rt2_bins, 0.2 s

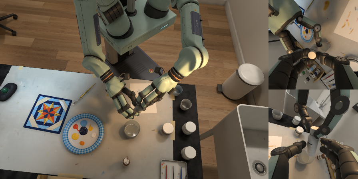R 571 -469 960, 86 13 -49, 42 -72 55, 44, tips 0 -34 177, 15 33 178, -15 33 178. L 589 -431 999, -10 -65 -76, 17 74 -65, 9, tips 0 18 175, 15 -19 178, -15 -9 177. Camera 765 -688 1693, -33 34 -88, 64 77 6

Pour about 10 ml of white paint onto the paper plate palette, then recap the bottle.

0 128 128 128 128 128 128 182 128 128 128 128 128 128 128 128 128 127 127 129 127 130 125 255 128 128 128 128 128 128 128 128 128
